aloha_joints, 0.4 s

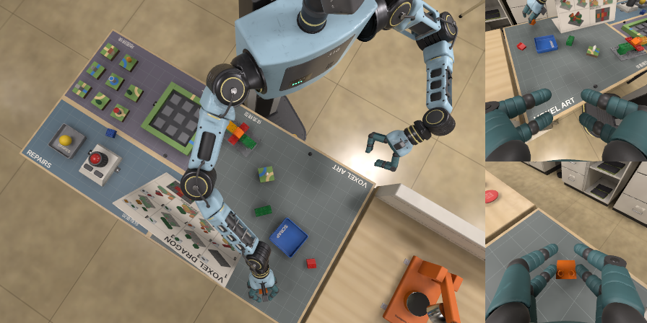R joints 50 48 -69 64 28 -37 150, 666 -426 58, 68 -23 -69, -32 -95 1, 22, tips 19 -19 131, 19 19 131, -19 22 132, -19 -22 132. L joints 23 54 -34 114 96 -65 36, 418 105 183, 3 -76 -64, -100 -5 1, 34, tips 19 25 109, 19 -25 110, -19 -25 110, -19 25 110. Torso joints 781. Base. Camera 356 -337 1115, -14 6 -99, 47 88 -1
[0.400, 0.948, -0.592, 1.998, 1.683, -1.136, 0.633, 0.31, 0.019, 0.025, 0.109, 0.019, -0.025, 0.110, -0.019, -0.025, 0.110, -0.019, 0.025, 0.110, 0.870, 0.831, -1.202, 1.116, 0.493, -0.641, 2.617, 0.19, 0.019, -0.019, 0.131, 0.019, 0.019, 0.131, -0.019, 0.022, 0.132, -0.019, -0.022, 0.132, 0.781, 0.000, 0.000, 0.000]

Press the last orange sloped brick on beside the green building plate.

[0.394, 0.952, -0.579, 1.977, 1.680, -1.114, 0.637, 0.31, 0.019, 0.025, 0.109, 0.019, -0.025, 0.109, -0.019, -0.025, 0.111, -0.019, 0.026, 0.109, 0.893, 1.069, -1.232, 1.612, 0.586, -0.723, 2.527, 0.19, 0.019, -0.020, 0.131, 0.019, 0.019, 0.131, -0.019, 0.011, 0.129, -0.019, -0.011, 0.128, 0.780, 0.000, 0.000, 0.000]
